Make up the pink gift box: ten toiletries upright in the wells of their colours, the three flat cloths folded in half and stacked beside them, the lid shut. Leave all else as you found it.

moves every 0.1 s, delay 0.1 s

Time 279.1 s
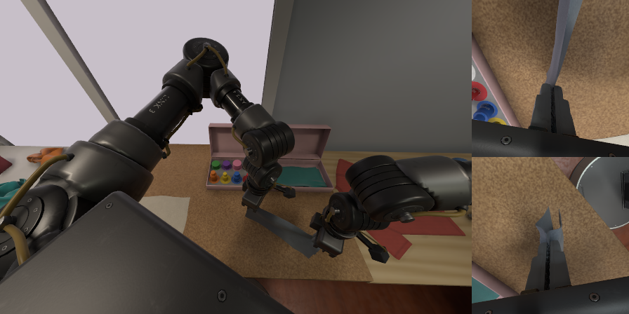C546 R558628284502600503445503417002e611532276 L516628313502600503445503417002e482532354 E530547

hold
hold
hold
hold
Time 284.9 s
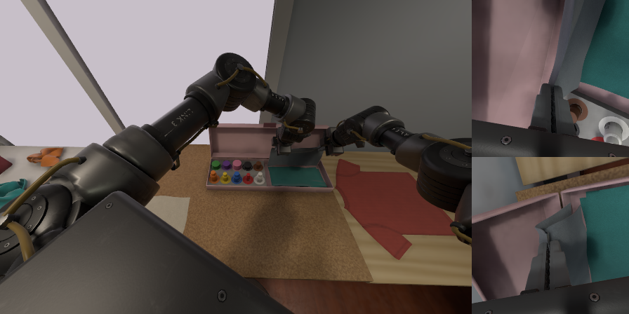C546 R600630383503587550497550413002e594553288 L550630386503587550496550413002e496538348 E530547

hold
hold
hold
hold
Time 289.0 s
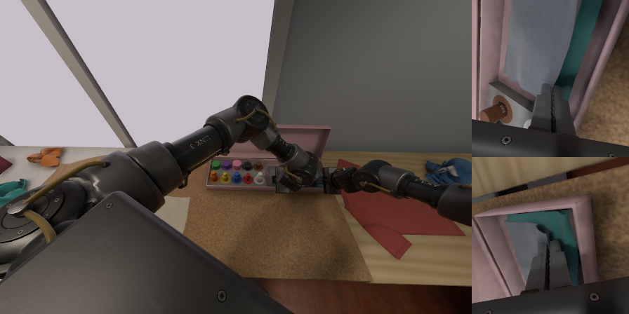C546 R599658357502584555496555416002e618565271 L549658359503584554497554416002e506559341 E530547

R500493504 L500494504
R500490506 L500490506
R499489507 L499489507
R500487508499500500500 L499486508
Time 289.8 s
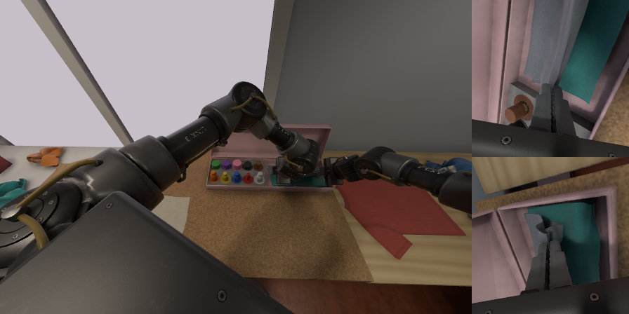C546 R600648364502584554496554416002e616558275 L549648366503584554497554416002e503551344 E530547

R500482511 L500482512
R500484511499500500500 L500483512
R500484512 L500484512
R500484514499500499500 L500484513499500501500
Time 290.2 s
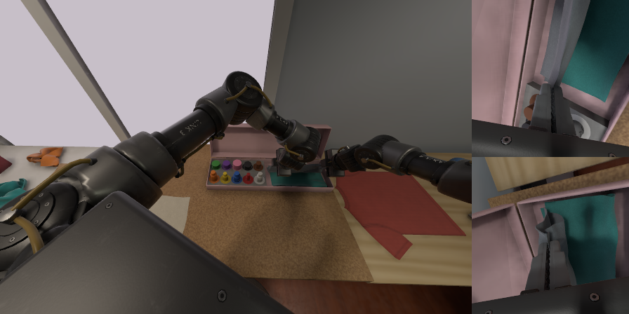C546 R600641368502585553496553415002e613555277 L549641371503585553497553415002e500546346 E530547

R500484514499500499500 L500485514
R500485515499500500500 L500485515499500500500
R501485514499500500500 L500486515499500499500
R500485515499500500500 L500486515499500500500
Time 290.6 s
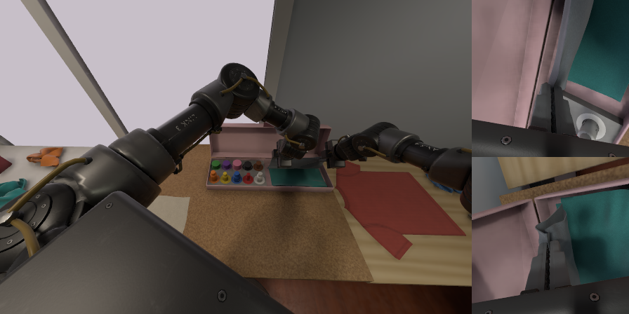C546 R600635374502586552496552414002e607552281 L549635376503586552496552414002e498542347 E530547

R501486515 L500486514499500500500
R500488514499500500500 L500487514499500500500e497491501
R501489513 L500489514e498490500
R501492513 L500492513e499494500
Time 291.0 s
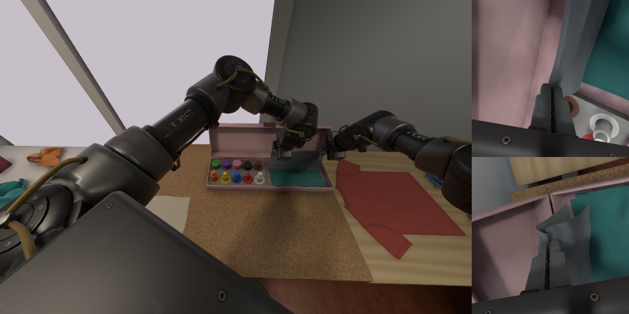C546 R600630380502586550496550414002e600551285 L550630382502586550496550414002e496539348 E530547

R501494512 L501493512500500500500
R500497511 L500496510
R500497510 L500497509
R500499507 L500498508
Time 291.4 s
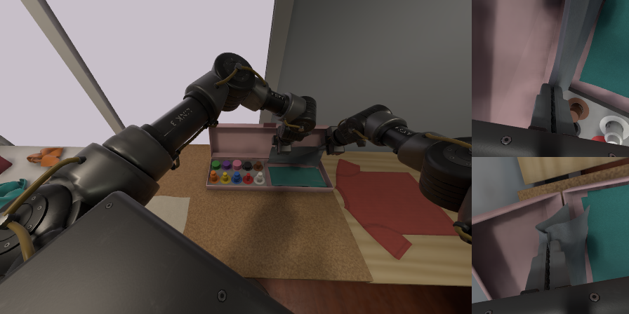C546 R601628385502586550496550414002e593553289 L550628387502587550496550414002e495538348 E530547

R500498505 L500499506
R501499503 L500499503
hold
hold
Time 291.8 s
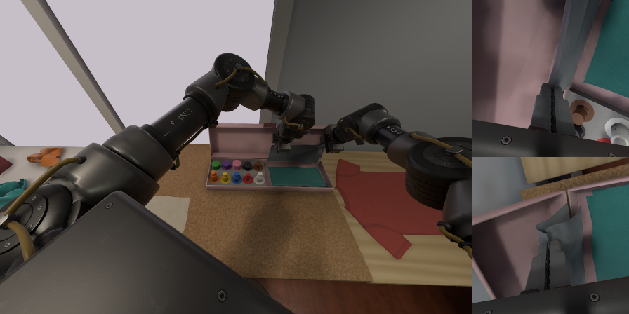C546 R601628386502586550496550414002e590554290 L550628388503587550496550414002e495539348 E530547

hold
hold
hold
hold
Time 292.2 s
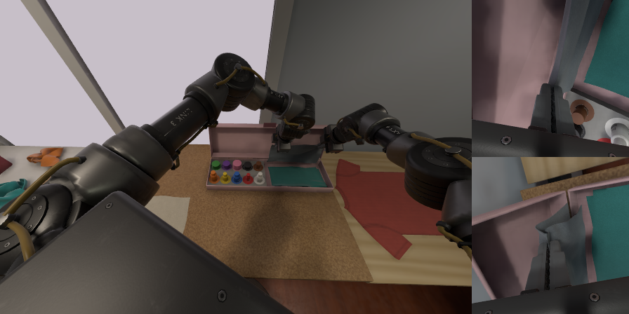C546 R601628386502586550496550414002e590554290 L550628388502587550496550414002e495539348 E530547

hold
hold
hold
hold
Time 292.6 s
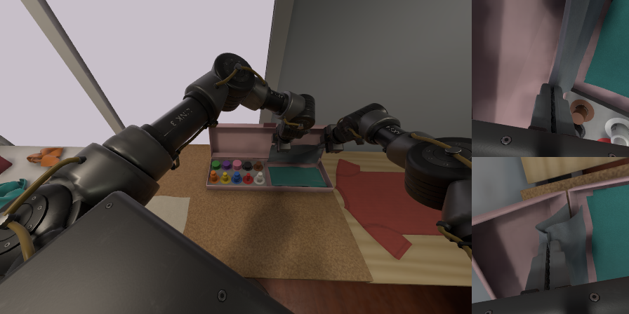C546 R601628386502586550496550414002e590554290 L550628388502587550496550414002e495539348 E530547

R500503499 L500503499
R500506498 L500507497
R499510496 L500510496
R499511495 L500511495
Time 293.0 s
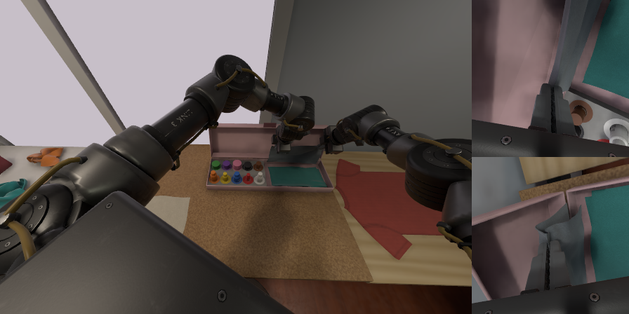C546 R601630385502586550496550414002e591555289 L550630388502587550496550414002e496540348 E530547

R500512493 L500511493
R500510491 L500510490
R500509488 L499509489
R500508487 L499508488
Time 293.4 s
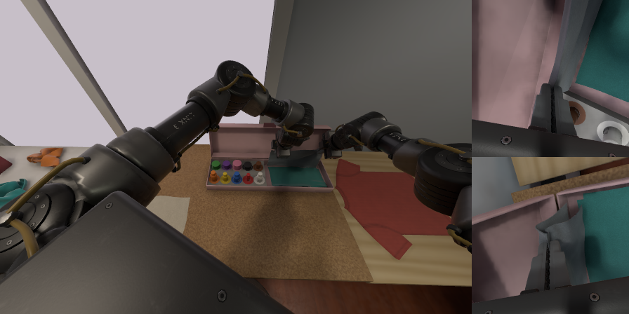C546 R600634382502586551496551414002e596555287 L550635384502586550496550414002e496543348 E530547

R500508488 L500508488
R500509489 L500509488
R499510489 L500510489501500500500
R499510489501500500500 L499510490
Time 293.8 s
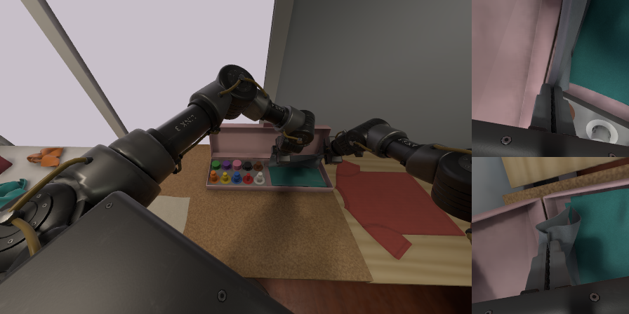C546 R600638377502586550496550414002e602555284 L550638379503586551496551414002e497545347 E530547

R500509490 L499509490501500500500
R500509490501500500500 L500509489501500500500
R500509489501500500500 L500510489
R500509489 L500510489501500500500
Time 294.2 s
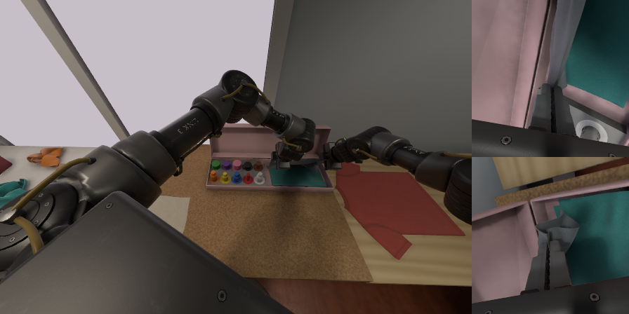C546 R600642373502586552496552415002e607557281 L549642375503586552496552414002e499548347 E530547

R500509489501500500500 L499509489501500500500
R499510489501500500500 L499509489e507503496
R499510489501500500500 L499509490501500500500e508504496
R500510489501500500500 L500510489
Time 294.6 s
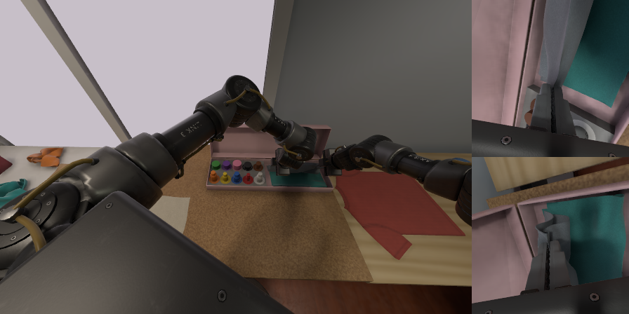C546 R600646369502585553496553415002e611558278 L549646371503585553496553415002e501550345 E530547

R500510489 L500510488501500500500
R500509490 L500509489
R500509489501500500500 L500509489
R499509489 L499509489
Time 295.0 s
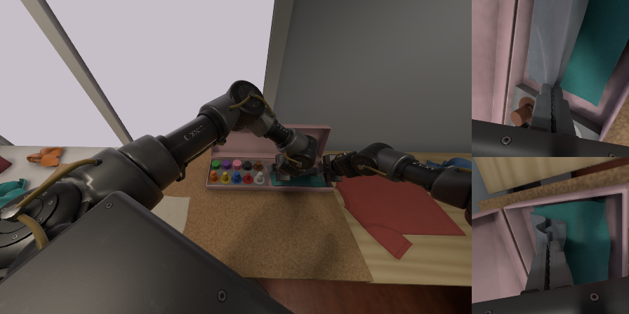C546 R600650364502584554496554416002e615560275 L549650366503584553496554416002e503552344 E530547

R500509489 L499509489
R500509489 L500509489501500500500
R500509490 L500509490
R500508491 L500508491
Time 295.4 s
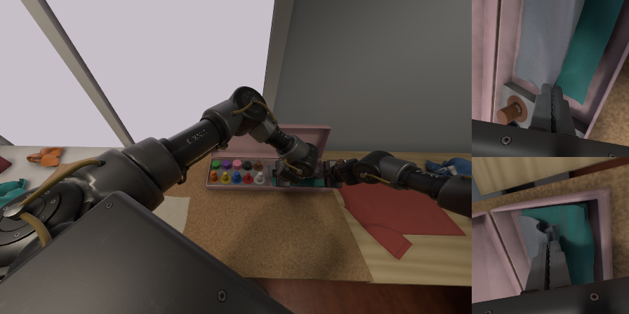C546 R599653360502584554496554416002e617562273 L549654362503584554496554416002e505556342 E530547

R500507492501500500500 L499507492
R499506493 L499506493
R500505494 L500505494
R500504496 L500504496
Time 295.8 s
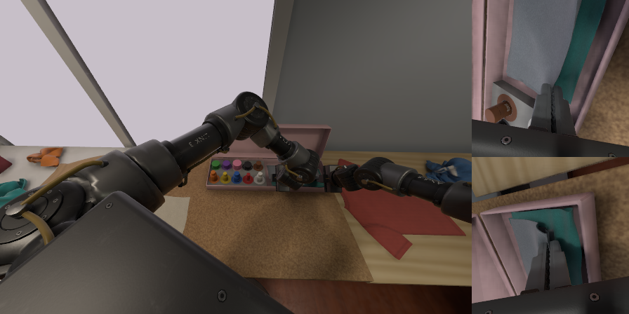C546 R599656357502584555496555416002e619563271 L549656359503584554496554416002e506558341 E530547

hold
R500501499
hold
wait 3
R500499501500500500525 L500499501501500500525
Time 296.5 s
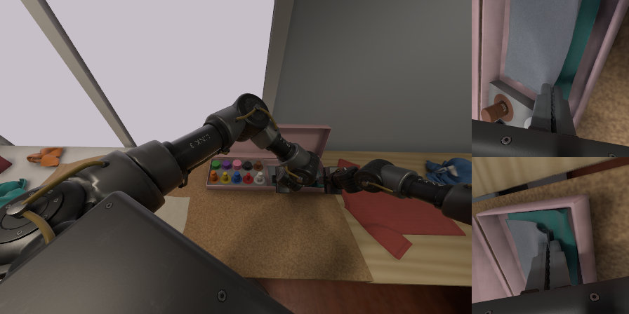C546 R599657356502584555496555416002e619564271 L549657359503584554496554416002e506558341 E530547

R500498503 L500498502
R500497504 L500497503
R499496504 L500497504
R499497503 L500498503
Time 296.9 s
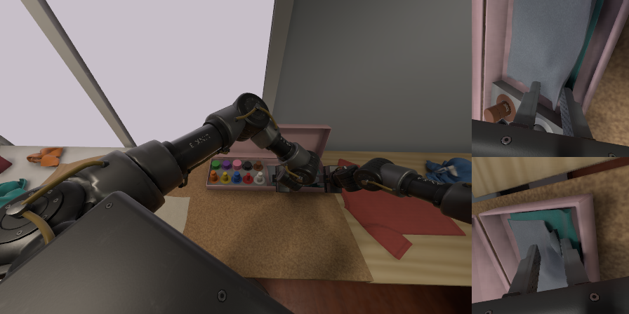C546 R599656358502584555496555416027e619563271 L549656360503584555496555416027e506558341 E530547

hold
hold
hold
R500496497 L500496498
R500492495 L499492495
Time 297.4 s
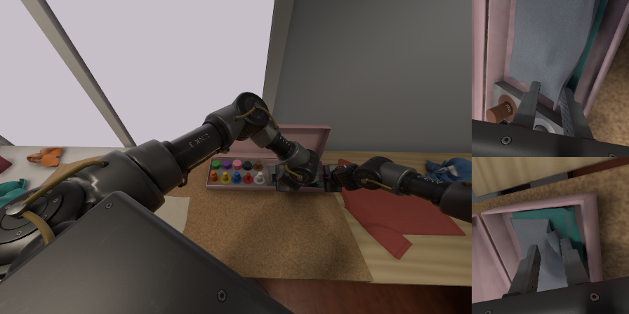C546 R599655358502584555496555416027e619563271 L549655360503584555496555416027e506557341 E530547

R500488493 L499488493
R500487491 L500487491
R500486490 L500485490
R500484490 L500484489499500500500e503485498
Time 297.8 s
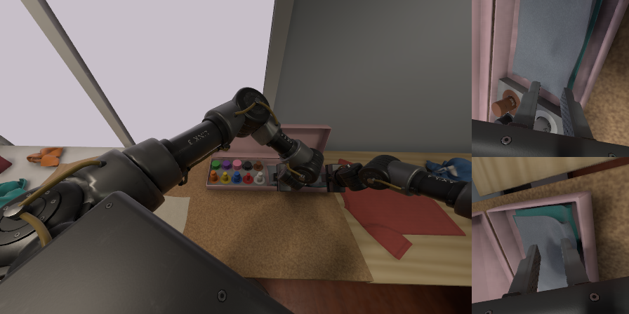C546 R599650355502584555496555416027e622559269 L548650357503584555496555416027e506554341 E530547

R500482488497500500500 L500482488497500500500e504478497
R499482486495500500500 L500482487495500501500e502474497
R499483486493500500500 L499483487493500501500e498477500
R499484487492500500500 L499484487492500500500
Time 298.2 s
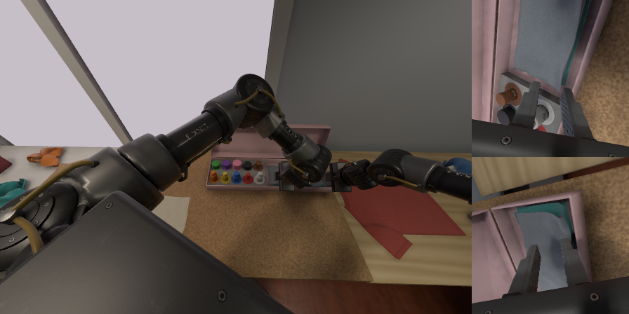C546 R599643349502587550496550414027e624552267 L548643352502587550496550413027e507545341 E530547

R499485488491500500500 L499485488492499500500
R500486489492500500500 L499486488492500500500
R500487489492500500500 L500487490493500500500
R500488490493500500500 L500488490493500500500
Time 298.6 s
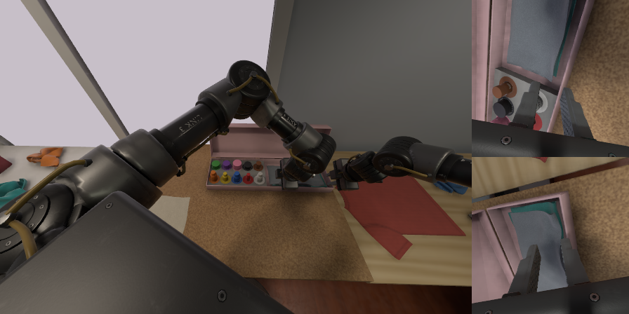C546 R599637344502592540496540408027e623545268 L548637347502592540496540408027e503539343 E530547

R499489491494500500500 L500489491494500501500
R499490493495500500500 L499490492495500501500
R499492493495500501500 L500492493495500500500e496490501
R500493495496500500500 L500493494496500500500e498488499
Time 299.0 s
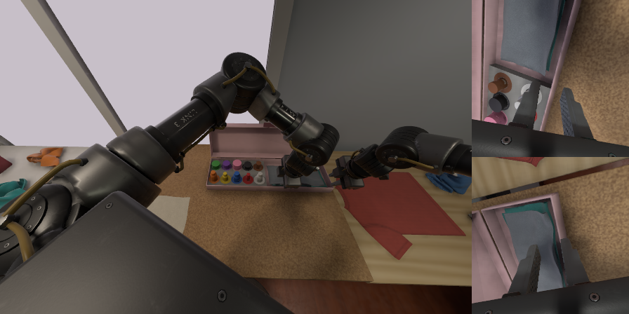C546 R599633341502594533496533406027e622541268 L548633343502594533496533406027e501536344 E530547

R500496497498500500500
hold
R500500499
hold
hold
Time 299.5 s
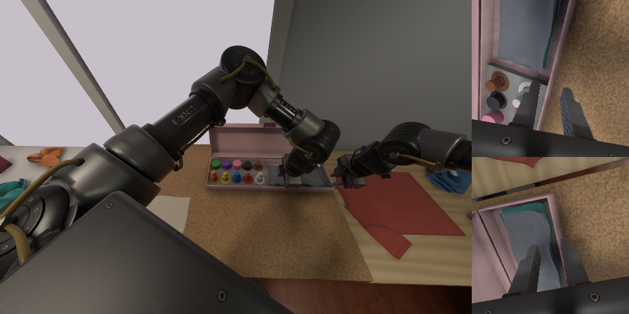C546 R599632340501595531496531405027e622540268 L548632343501595531496531405027e501534343 E530547

R494500495499504501500 L496500502498506501500
R487501490498509501503 L492501503497512502504
R479502486497513502500 L490501505496515502500
R475502483496515502500 L489502505496515502506
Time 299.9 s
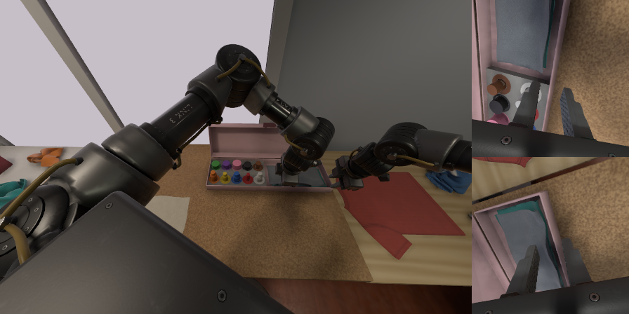C546 R594633337503596529485529405030e620540270 L546633344503596528482528406031e497534346 E530547

R473502481495517503500 L489501506496515502500
R473501481495517503504 L490502504496516503500
R473502480495517503500 L490501505496516503500
R472501480495517503503 L490502505496516503503
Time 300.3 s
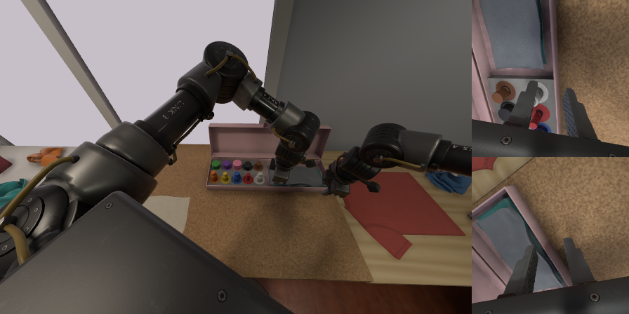C546 R583633330505598522462522410034e617541273 L541633346505598521461521410033e490533350 E530547

R472502480495518503500 L489501505496515502500e485496507
R472501481496518503500 L489501505496515502500e486496506
R473502480496518503500 L490501504496516502500e487496505
R473502480495517503504e486501510 L490502504496516503504
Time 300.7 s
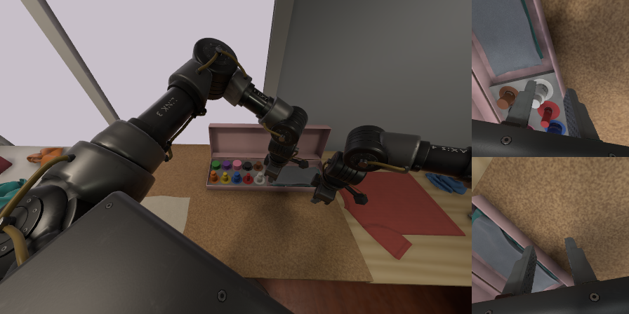C546 R572634322505599515440515421037e612542277 L537634348505599515442515420036e485532353 E530547

R472502480495517503500e483495511 L490501504496515503500
R472502481495517503500e481490511 L489501505496515503500
R472502480495518503500e482494510 L489501505496515502500
R473501481495517503504e484500509 L489501505496515502504
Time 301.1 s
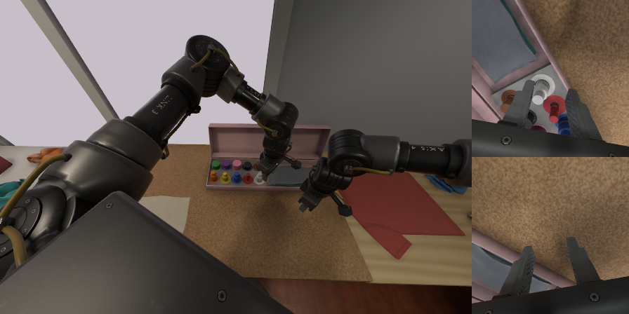C546 R560635314504600507422507438041e605540282 L533635350504600508425508434040e480531355 E530547

R474501481496516503500e485499508 L489501505496516502500
R477501483496515503500e485494507 L490501505496516503500
R481501486497512502500e489494505 L490501505496515503500
R486500491498508501500 L491501504497513502500
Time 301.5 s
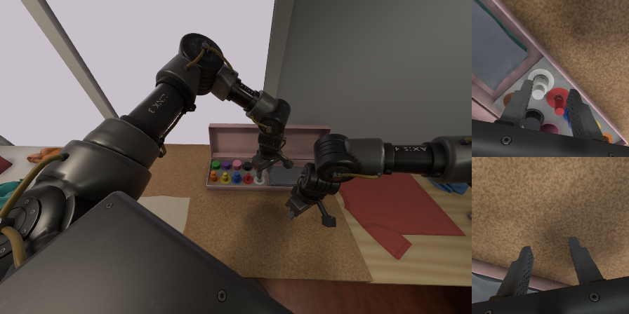C546 R550635308501600501411501455045e599539285 L529635352501600502412502452044e477531356 E530547

R493500495499504501500 L494501502498508501500
L498500501499503501503
R500500499
hold
